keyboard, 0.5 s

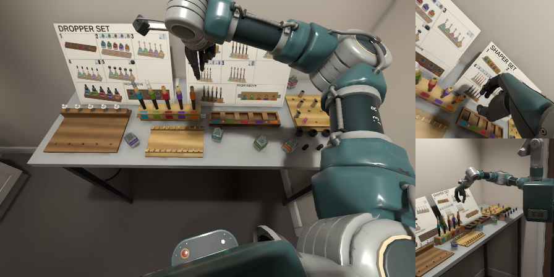R -29 309 454, 8 100 3, 6 -3 100, 22, tips 15 28 124, 24 65 125, 6 65 125, -10 40 66, -21 39 60. Base. Camera 535, 0 83 55, 100 0 0

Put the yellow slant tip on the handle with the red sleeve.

> d118 f14 s8 e1 j1
